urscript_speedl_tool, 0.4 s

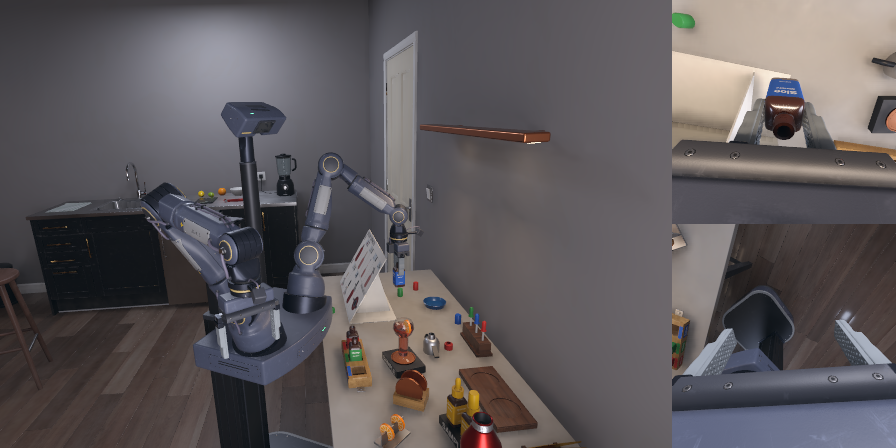R -206 479 806, 0 100 0, -81 0 -58, 110. L 223 599 1500, 1 100 0, 18 0 -98, 39. Base. Camera 808, -1 26 97, 100 4 0

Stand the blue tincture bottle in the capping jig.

speedl(in_tool([0.000, 0.000, 0.000, 0.00, 0.00, 0.00]), a=5) # right
rq_move(0) # right
speedl(in_tool([-0.102, 0.214, 0.007, 0.00, -0.01, 0.82]), a=5) # left
rq_move(255) # left
set_base([0.000, 0.000, 0.000])
